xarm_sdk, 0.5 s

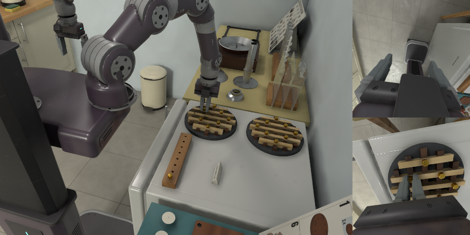R 437 -397 48, 0 1 -100, 1 -100 -1, 12. L 387 147 231, 0 0 -100, 0 -100 0, 94. Base. Camera -475 -504 704, 76 19 -62, 27 -96 3
right.set_servo_cartesian([437.4, -396.8, 47.7, -179.6, 0.2, 0.7])
right.set_gripper_position(107)
left.set_servo_cartesian([387.2, 147.2, 231.5, 180.0, 0.1, 0.0])
left.set_gripper_position(850)
base.move(0.0, 0.0, 0.0)

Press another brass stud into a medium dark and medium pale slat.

right.set_servo_cartesian([437.0, -396.9, 47.5, -179.7, 0.1, 0.7])
right.set_gripper_position(215)
left.set_servo_cartesian([387.1, 147.1, 231.1, 180.0, 0.0, 0.0])
base.move(-0.1, -0.1, 0.0)
